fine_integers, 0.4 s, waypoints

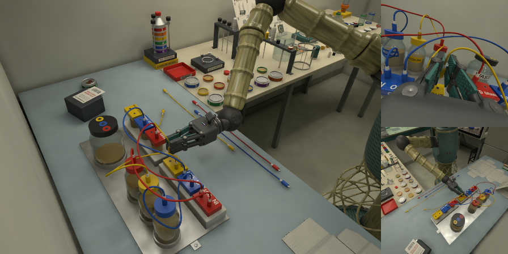R 898 -39 138, 89 46 0, 46 -89 0, 11. Camera 929 621 737, -10 -77 -63, -99 12 1
89831,-3921,13834,-19610,-4808,-19547,1122

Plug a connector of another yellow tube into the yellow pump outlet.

89762,-4441,11334,-19698,-4740,-19514,37
